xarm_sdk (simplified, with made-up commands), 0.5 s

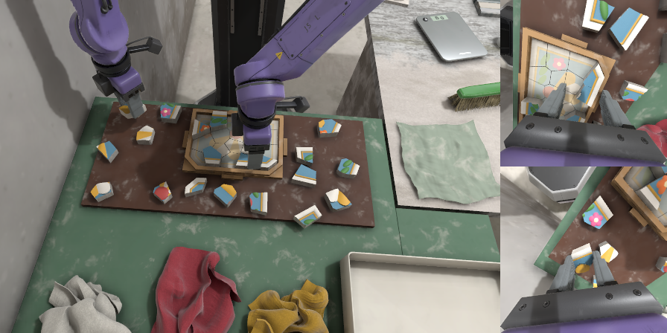R 386 -237 77, 0 0 -100, 66 75 0, 36. L 472 45 67, 0 0 -100, 99 14 0, 64. Camera 859 32 704, -48 1 -88, -6 100 5
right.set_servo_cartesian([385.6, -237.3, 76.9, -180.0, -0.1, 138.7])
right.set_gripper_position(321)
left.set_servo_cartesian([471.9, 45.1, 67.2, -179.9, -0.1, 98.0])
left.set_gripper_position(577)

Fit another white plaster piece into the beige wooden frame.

right.set_servo_cartesian([415.8, -162.0, 78.4, -180.0, 0.0, 205.2])
right.set_gripper_position(240)
left.set_servo_cartesian([439.3, 104.5, 66.4, -180.0, 0.0, 126.4])
left.set_gripper_position(576)
